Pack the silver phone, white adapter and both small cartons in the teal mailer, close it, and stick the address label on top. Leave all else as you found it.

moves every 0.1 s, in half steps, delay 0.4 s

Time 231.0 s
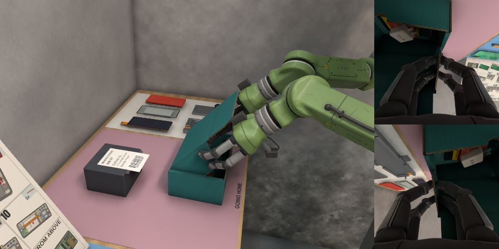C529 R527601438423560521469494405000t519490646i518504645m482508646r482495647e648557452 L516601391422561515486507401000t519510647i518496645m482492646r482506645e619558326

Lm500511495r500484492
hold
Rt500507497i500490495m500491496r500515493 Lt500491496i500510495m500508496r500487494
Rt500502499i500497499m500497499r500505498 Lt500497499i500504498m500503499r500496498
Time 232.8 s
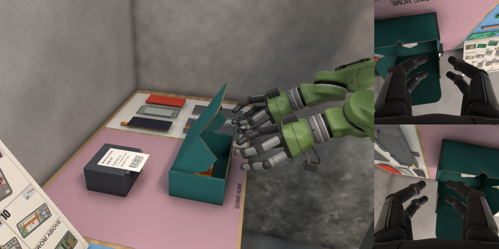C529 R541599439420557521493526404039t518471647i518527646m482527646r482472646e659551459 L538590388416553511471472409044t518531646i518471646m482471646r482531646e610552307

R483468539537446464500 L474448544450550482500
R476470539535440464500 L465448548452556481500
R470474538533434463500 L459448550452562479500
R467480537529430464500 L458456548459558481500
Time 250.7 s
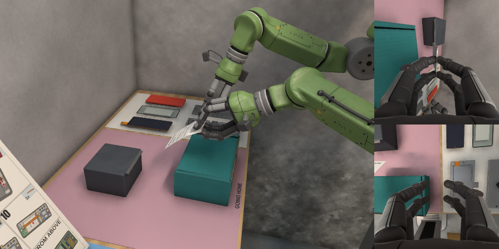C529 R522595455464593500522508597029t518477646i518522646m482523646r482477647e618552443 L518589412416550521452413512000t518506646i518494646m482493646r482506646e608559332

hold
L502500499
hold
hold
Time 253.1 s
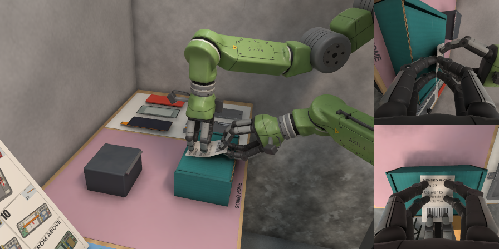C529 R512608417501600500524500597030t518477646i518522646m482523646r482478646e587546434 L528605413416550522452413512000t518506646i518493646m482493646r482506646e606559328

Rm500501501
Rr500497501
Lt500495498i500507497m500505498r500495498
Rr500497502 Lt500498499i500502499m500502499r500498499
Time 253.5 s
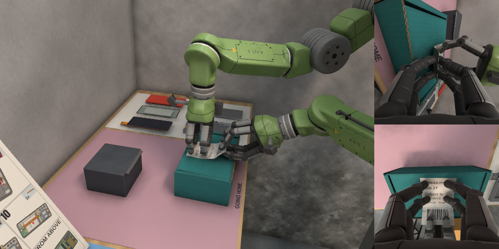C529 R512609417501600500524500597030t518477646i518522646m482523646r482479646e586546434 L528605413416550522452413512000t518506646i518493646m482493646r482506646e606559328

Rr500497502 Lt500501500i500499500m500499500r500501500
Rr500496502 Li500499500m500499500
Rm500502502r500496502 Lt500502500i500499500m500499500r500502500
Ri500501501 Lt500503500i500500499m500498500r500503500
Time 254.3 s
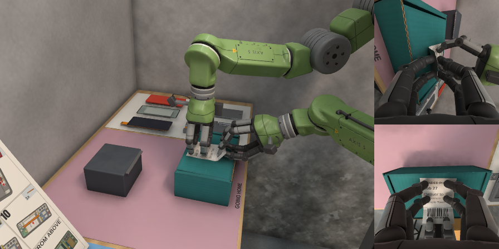C529 R512609417500600500524500597029t518477646i518522646m482522647r482478647e586546434 L528605413416549522452413512005t518509646i518488648m482490646r482509647e606559328

Rm500504501 Li500498500
Rr500497501 L506500498i500500501
L511498496
L522496495
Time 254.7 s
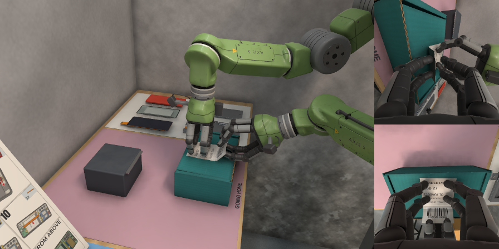C529 R512609417500600500524500597029t518477646i518522646m482523647r482476647e587546434 L529605413416549522452413512016t518515646i518483646m482484646r482515647e606559328

Ri500503501m500502500r500498500 L529494493i500501500
Rt500501501 L539488484
Ri500503502r500499501 L549484475
R509508501 L555480468
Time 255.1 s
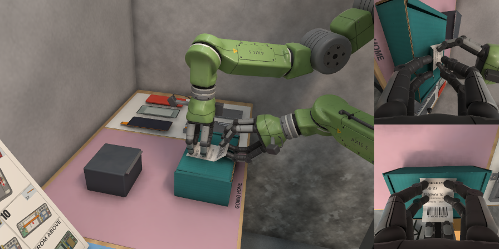C529 R512609417500600500524500597029t518477646i518522646m482523647r482476647e587546434 L531604412416550522452413512016t518516646i518483647m482484646r482516647e606559327

R517508501m500499500r500502500 L557480466
R529508498499500498500r500502499 L546484471
R538508495t500499500i500503501r500502499 L532490482
R544508493 L519494492
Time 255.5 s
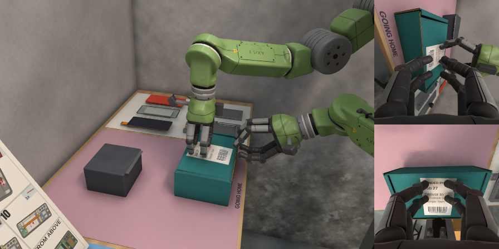C529 R512609417499600500524500597029t519478647i518523647m482525647r482474648e587546434 L541601407416549522452413512015t518516646i518484647m482484646r482516647e604557319

R544508493
R544508493
R539508492
R532508494i500503501
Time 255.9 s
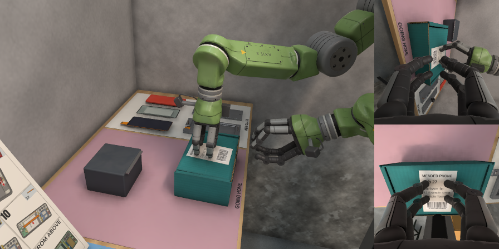C529 R517609415499600500524500597029t519478647i518523647m482524647r482477647e593548434 L548599403416550522452413512015t518516646i518484647m482484646r482516647e600555313

R524506497i500503501
hold
hold
Rt500499500i500503501
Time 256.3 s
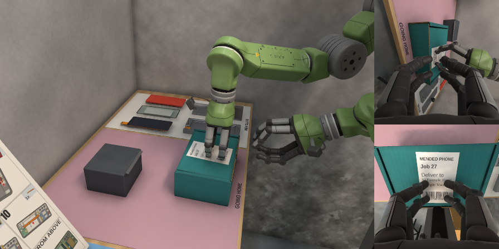C529 R524609414499600500524500597030t519477647i518523647m482524647r482477647e599550435 L548599403416550522452413512015t518516646i518484647m482484646r482516647e600555314

Rt500499499
Rt499496499i500505501m500502500r500498500 L502498499t500504500i500497500m500497500r500504500
R504494501t500491500i500512501m500507500r500492500 L502490499t500509500i500491500m500491500r500509500
R506482505t500487501i500520501m500513500r500487500 L499478498499500498500t500514500i500486500m500486500r500514500
R509462516499500502500t500485500i500522499m500516499r500484500 L493466492498500494500t500516500i500483500m500483500r500517500
R518450532500500506500t500489500i500511499m500513500r500487500 L483460480497500490500t500517500i500482500m500482500r500518500
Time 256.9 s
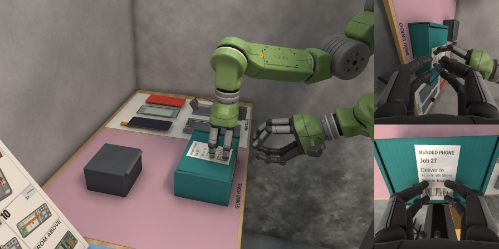C529 R526609413499600500524500597030t519477646i518523646m482524647r482477647e600550435 L548599403416550522452413512016t518516646i518484647m482484646r482516647e600555313

R532446555502500512500i500503500m500508500 L467466460496500480500t500513500i500486500m500486500r500514500
R541450573502500514500i500498500 L451472444494500473500e595486488
R546454582501500516500 L444476433493500469500e614494524
R545456587501500516500 L441478430494500466500e607502568
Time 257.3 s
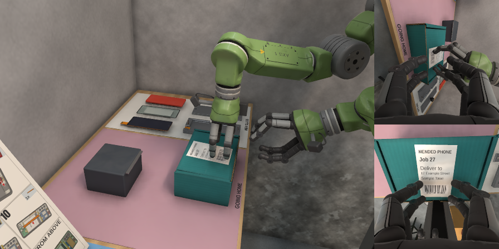C529 R527604416498600500524501597066t518461647i518543647m482538647r482463647e603549437 L547594401418552521449415513048t518533646i518469647m482468647r482532647e603553311

R543456587503500516500 L440480433494500466500e569512602
R540460584503500516500 L440482435494502468500e520520613
R531470566504500511500 L453486448494502475500e486522590
R519480542502500508500 L468490464495500483500
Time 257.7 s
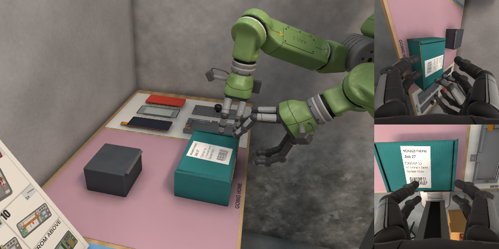C529 R535593431487599500524503597070t518457647i518543647m482543647r482457647e619549441 L536589389431570519432428517069t518543646i518458647m482458647r482542647e624552316

R510490520 L483496480497500490500
L495500491
hold
hold
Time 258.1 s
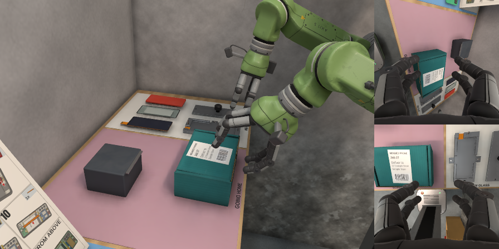C529 R542586447477597501523505597070t518457647i518543647m482543647r482457647e630548441 L526585377447583517419444520069t518543646i518458647m482457647r482542647e624555334

hold
hold
hold
hold
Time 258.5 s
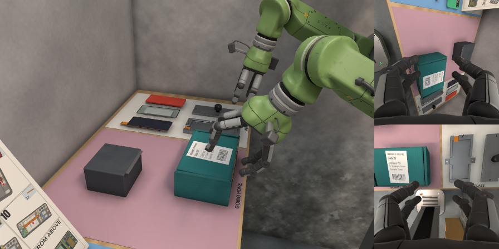C529 R543585448476597501523505597070t518457647i518543647m482543647r482457647e631548441 L524585375449585517418447520069t518543646i518458647m482457647r482542647e623556336

hold
hold
hold
hold
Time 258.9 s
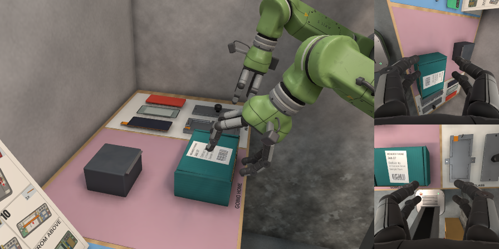C529 R543585448476597501523505597070t518457647i518543647m482543647r482457647e631548441 L524585375449585516418447520069t518543646i518458647m482457647r482542647e623556336

hold
hold
hold
hold
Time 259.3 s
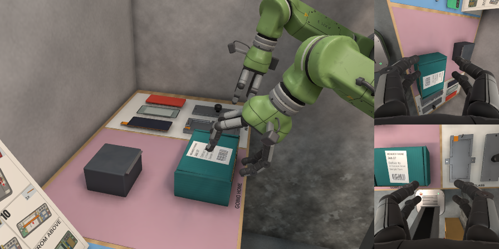C529 R543585448476597501523504597070t518457647i518543647m482543647r482457647e631548441 L525585375449585516418447520069t518543646i518458647m482457647r482542647e623556336

hold
hold
hold
hold
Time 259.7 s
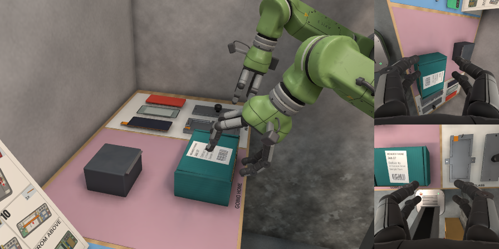C529 R543585448476597501523504597070t518457647i518543647m482543647r482457647e631548441 L525585375449585516418447520069t518543646i518458647m482457647r482542647e623556336

done
